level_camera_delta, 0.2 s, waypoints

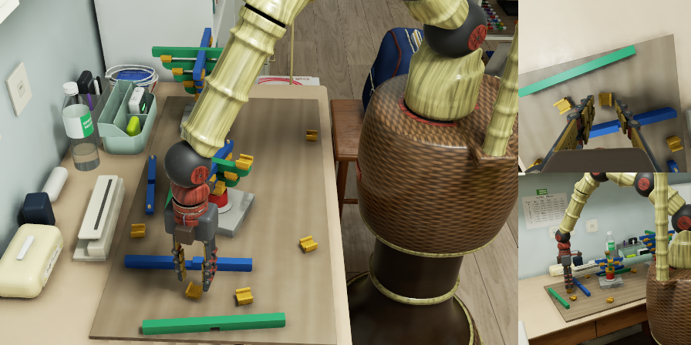R -129 880 807, -3 100 0, -97 -2 25, 42. Camera 955, 0 61 79, 100 0 0

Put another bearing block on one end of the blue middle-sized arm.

R500503500500500499500
